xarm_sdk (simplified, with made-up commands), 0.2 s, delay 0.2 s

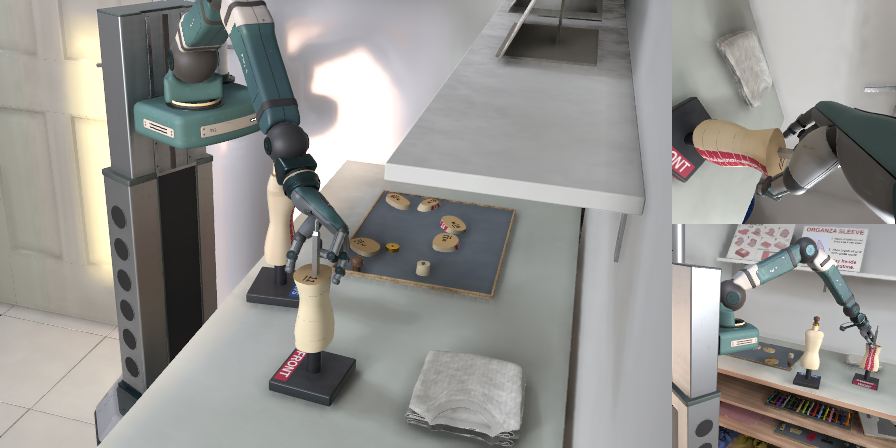R 722 -291 216, 19 -59 -78, 96 29 1, 48, tips 15 4 125, 15 90 126, 6 43 71. Base. Camera 1542 -1178 861, -60 68 -42, 74 67 3
arm.set_servo_cartesian([722.2, -290.6, 216.4, 179.2, 38.5, 106.4])
arm.set_gripper_position(423)
arm.move_thumb(15.0, 3.8, 124.8)
arm.move_index(14.8, 89.7, 125.8)
arm.move_middle(6.3, 43.5, 70.8)
base.move(0.0, 0.0, 0.0)

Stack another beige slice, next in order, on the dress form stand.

arm.set_servo_cartesian([721.9, -287.7, 219.7, 179.3, 38.6, 106.4])
arm.set_gripper_position(371)
arm.move_thumb(15.0, 9.8, 124.7)
arm.move_index(14.8, 83.3, 125.8)
arm.move_middle(6.3, 43.5, 74.8)
